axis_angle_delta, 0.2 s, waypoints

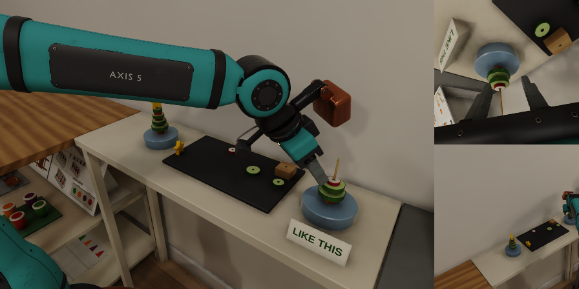R 417 -389 105, 39 -41 -82, 73 68 0, 52. Camera -76 -455 429, 76 43 -49, 48 -87 -3

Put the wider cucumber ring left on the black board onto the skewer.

position: 3.6 10.7 -1.7; rotation: 0.00 -0.02 1.00 13.6
